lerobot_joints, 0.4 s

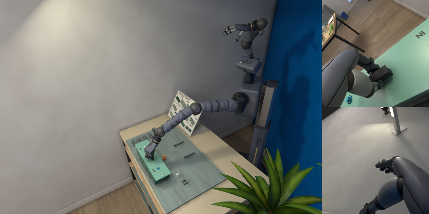R joints 163 12 -53 73 87 -104 36, 223 9 825, 68 7 -73, 59 54 60, 96, tips 15 -12 123, 21 106 124, 4 106 125, -13 107 122, -28 104 102. L joints 98 37 148 35 17 29 -168, 565 748 107, -6 5 -100, -53 -85 -1, 8, tips 16 -34 124, 24 -57 125, 7 -57 125, -10 -42 56, -22 -41 51. Torso joints 694. Base. Camera -142 1558 1219, 48 -70 -53, -85 -52 -10
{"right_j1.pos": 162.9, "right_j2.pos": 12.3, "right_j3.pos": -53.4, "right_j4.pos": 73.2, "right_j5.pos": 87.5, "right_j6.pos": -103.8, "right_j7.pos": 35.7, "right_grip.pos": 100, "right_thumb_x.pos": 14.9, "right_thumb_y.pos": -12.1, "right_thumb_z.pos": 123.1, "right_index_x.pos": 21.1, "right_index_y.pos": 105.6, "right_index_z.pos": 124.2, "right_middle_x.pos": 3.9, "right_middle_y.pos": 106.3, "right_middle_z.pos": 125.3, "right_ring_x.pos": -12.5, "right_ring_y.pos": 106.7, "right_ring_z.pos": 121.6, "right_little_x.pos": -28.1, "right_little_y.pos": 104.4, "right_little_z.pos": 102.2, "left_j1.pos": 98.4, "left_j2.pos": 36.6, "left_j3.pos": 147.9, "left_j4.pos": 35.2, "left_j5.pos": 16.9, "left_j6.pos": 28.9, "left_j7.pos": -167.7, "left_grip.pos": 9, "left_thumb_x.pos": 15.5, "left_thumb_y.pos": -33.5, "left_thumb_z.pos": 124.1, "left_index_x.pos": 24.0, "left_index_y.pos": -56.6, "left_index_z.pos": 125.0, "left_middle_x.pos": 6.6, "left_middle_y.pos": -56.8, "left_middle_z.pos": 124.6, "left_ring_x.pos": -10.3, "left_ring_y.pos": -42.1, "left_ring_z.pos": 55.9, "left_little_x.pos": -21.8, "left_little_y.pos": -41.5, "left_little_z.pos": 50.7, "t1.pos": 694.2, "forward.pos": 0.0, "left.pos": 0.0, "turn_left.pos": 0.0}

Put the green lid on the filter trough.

{"right_j1.pos": 162.9, "right_j2.pos": 12.4, "right_j3.pos": -53.3, "right_j4.pos": 73.3, "right_j5.pos": 87.5, "right_j6.pos": -103.9, "right_j7.pos": 35.7, "right_grip.pos": 100, "right_thumb_x.pos": 14.9, "right_thumb_y.pos": -12.0, "right_thumb_z.pos": 123.1, "right_index_x.pos": 21.1, "right_index_y.pos": 105.6, "right_index_z.pos": 124.3, "right_middle_x.pos": 3.9, "right_middle_y.pos": 106.3, "right_middle_z.pos": 125.3, "right_ring_x.pos": -12.6, "right_ring_y.pos": 106.7, "right_ring_z.pos": 121.6, "right_little_x.pos": -28.2, "right_little_y.pos": 104.3, "right_little_z.pos": 102.2, "left_j1.pos": 98.3, "left_j2.pos": 36.6, "left_j3.pos": 147.8, "left_j4.pos": 34.8, "left_j5.pos": 17.1, "left_j6.pos": 29.1, "left_j7.pos": -167.8, "left_grip.pos": 14, "left_thumb_x.pos": 15.5, "left_thumb_y.pos": -31.4, "left_thumb_z.pos": 124.1, "left_index_x.pos": 23.7, "left_index_y.pos": -59.5, "left_index_z.pos": 124.5, "left_middle_x.pos": 6.3, "left_middle_y.pos": -59.5, "left_middle_z.pos": 124.4, "left_ring_x.pos": -10.5, "left_ring_y.pos": -42.3, "left_ring_z.pos": 55.8, "left_little_x.pos": -21.0, "left_little_y.pos": -40.6, "left_little_z.pos": 51.1, "t1.pos": 694.2, "forward.pos": -0.1, "left.pos": 0.0, "turn_left.pos": 0.0}
